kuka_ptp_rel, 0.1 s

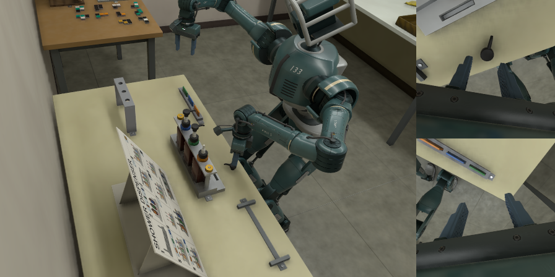R joints 128 69 -108 106 -72 103 -5, 400 -351 231, 0 0 -100, 67 -74 0, 63. L joints 100 49 -104 120 92 -81 34, 388 176 68, 0 0 -100, -59 -81 0, 44. Torso joints 292. Base. Camera 908 898 995, -34 -63 -69, -91 40 9

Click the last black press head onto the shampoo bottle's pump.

L: PTP_REL {A1 -0.42, A2 -0.32, A3 -0.21, A4 -0.34, A5 -0.29, A6 0.15, A7 -0.26}
